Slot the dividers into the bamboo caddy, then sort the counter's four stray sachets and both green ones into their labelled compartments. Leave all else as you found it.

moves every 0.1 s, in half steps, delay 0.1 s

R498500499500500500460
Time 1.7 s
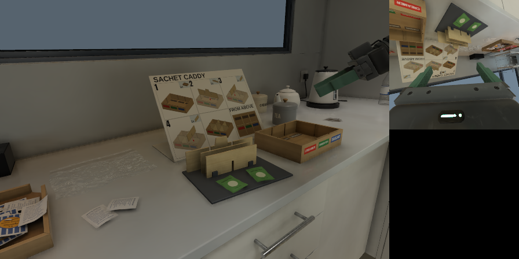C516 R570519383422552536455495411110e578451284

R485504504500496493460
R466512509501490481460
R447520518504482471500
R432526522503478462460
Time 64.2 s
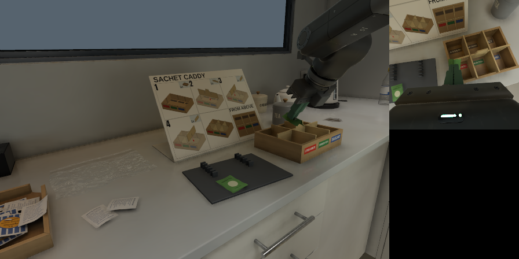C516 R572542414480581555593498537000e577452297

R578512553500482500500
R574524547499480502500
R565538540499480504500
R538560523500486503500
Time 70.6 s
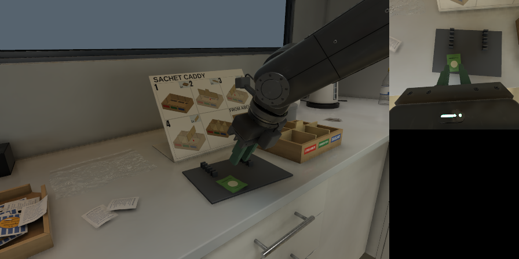C516 R522555369473587542583500555022e579451284

R481560523
R488550516
R494538508
R498528503
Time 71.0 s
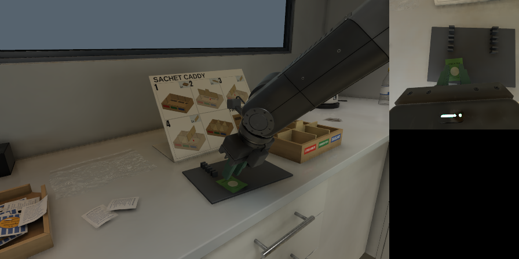C516 R518567374473587541584501554022e567452295

R498520499
R500510497
hold
R500506500500500500497
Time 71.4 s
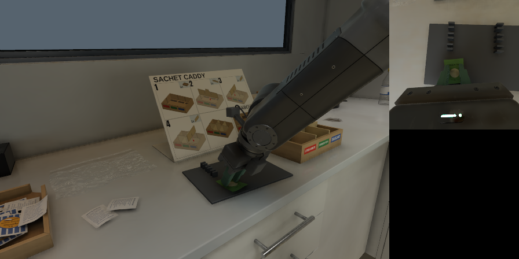C516 R517572375472586542584501554023e564453298

R500506500500500500509
hold
hold
hold
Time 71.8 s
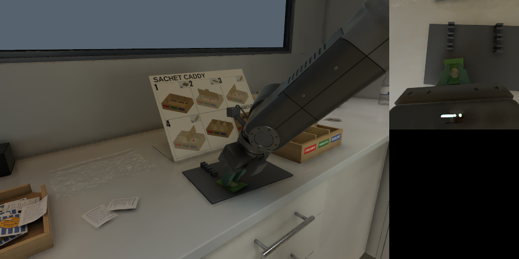C516 R517572375472586543584500554020e564453298

hold
hold
hold
hold
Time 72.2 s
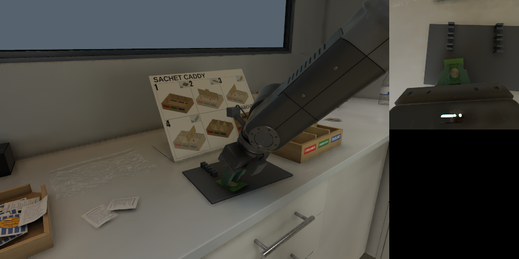C516 R517572375472586543584500554021e564453298

hold
R501506498498500499497
hold
hold
hold
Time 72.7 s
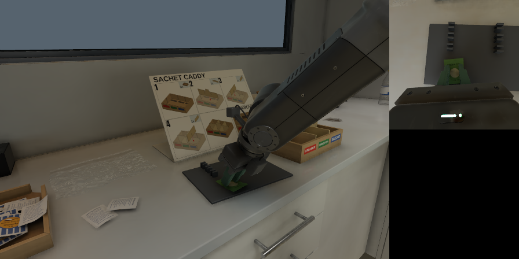C516 R517572375472586542584500555022e564453298

R500506500498500499497
hold
R500506500500500500497
hold
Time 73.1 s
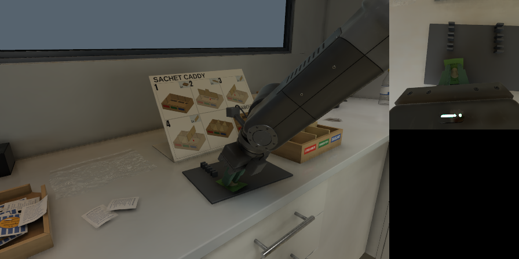C516 R517572375472586542584500555017e564453298

R501506498498500499497
hold
R501506498498500499497
hold
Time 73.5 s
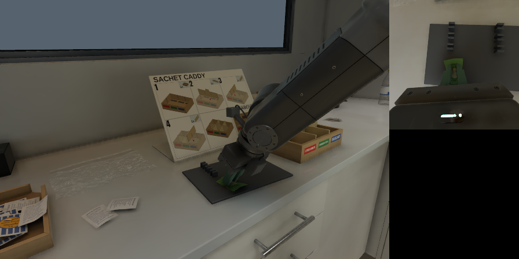C516 R517572375472586542584501555012e564453298

R501506498500500500497
hold
R501506498498500499497
hold
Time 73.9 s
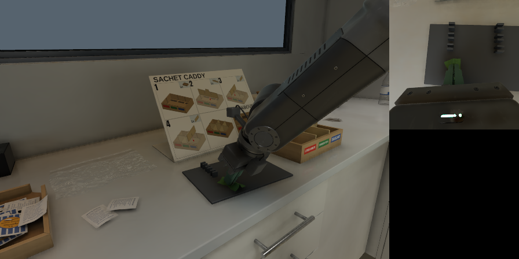C516 R517572375472586542584501555002e564453298

R502502501
R502486501498500499507
R503468502
R508452503
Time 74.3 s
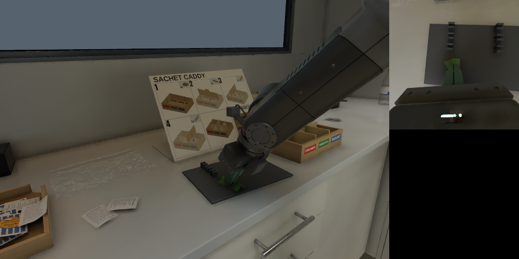C516 R517571375472587542584501555001e565453298

R511448506
R512456507
R511468508
R506484505
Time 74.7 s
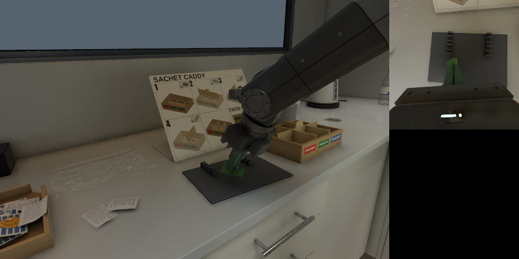C516 R519561376472587541584501555002e572451291

hold
hold
hold
hold
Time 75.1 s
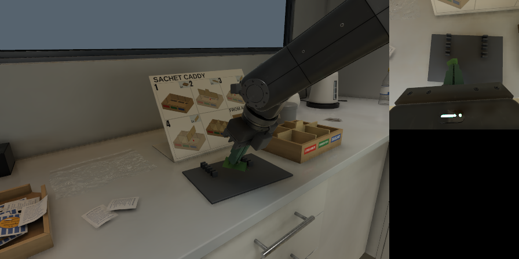C516 R520559377472587541584501555002e573451290

hold
R519486514504502501500
R542474531509502502500
R561464545509502502500
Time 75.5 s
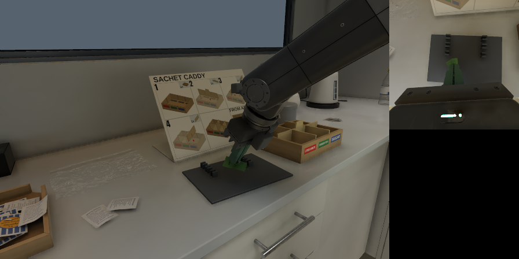C516 R521559377472587542584500555002e573451290

R574462555509502502500
R580462559507502500500
R582464561507504500500
R583468559
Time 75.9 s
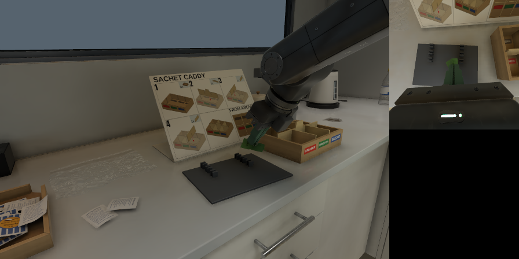C516 R537551390471583548584499554002e577451288

R584470557503502500500
R586476559
R586484559
R587492557
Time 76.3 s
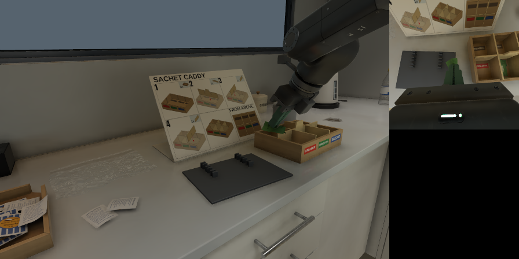C516 R552545401471581550585498552002e576451292

R587498557
R588504555502500501500
R588508555
R587512557500500503500
